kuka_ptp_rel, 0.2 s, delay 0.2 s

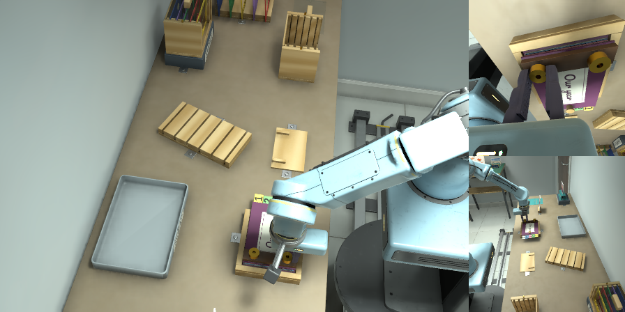R joints -74 40 -46 107 22 57 83, 424 324 867, 0 0 -100, 100 0 0, 20. Torso joints 444. Camera 474 866 1859, 7 -62 -78, -99 -14 3

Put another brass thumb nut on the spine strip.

PTP_REL {A1 -3.87, A2 3.66, A3 -7.18, A4 0.85, A5 4.50, A6 4.71, A7 17.52}
GRIP(0.0)
